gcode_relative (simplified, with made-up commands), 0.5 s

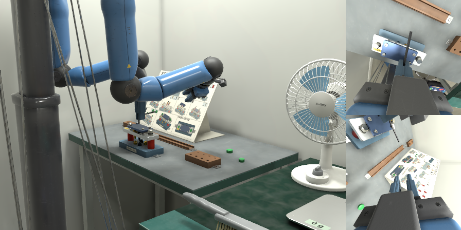R 439 -115 226, 21 79 -57, 15 56 82, 20. L 294 4 145, 0 0 -100, 15 -99 0, 4. Base. Camera -602 -1268 511, 62 75 -23, 77 -64 0

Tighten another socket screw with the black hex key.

T2 G91 G1 X-8.4 Y49.5 Z5.1 A0.3 B0.3 C56.5 S0.0
